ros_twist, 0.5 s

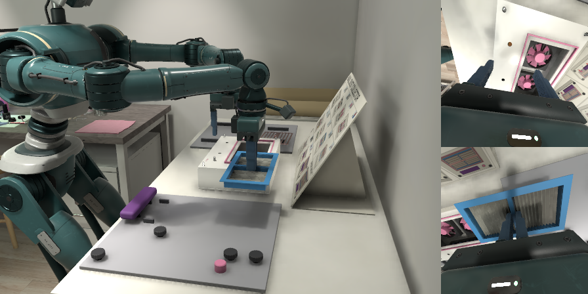R 600 -221 114, 0 0 -100, -6 -100 0, 7. L 509 39 112, 0 -2 -100, 100 -4 0, 84. Base. Camera 697 -1121 462, -18 93 -32, 98 18 -2

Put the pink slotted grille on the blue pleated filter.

right_twist: {linear: {x: -0.024, y: 0.219, z: 0.018}, angular: {x: 0.00, y: 0.00, z: 0.00}}
right_gripper: {position: 0.000}
left_twist: {linear: {x: 0.098, y: 0.210, z: -0.021}, angular: {x: -0.07, y: -0.02, z: -0.02}}
left_gripper: {position: 0.034}
cmd_vel: {linear: {x: 0.000, y: 0.000}, angular: {z: 0.000}}
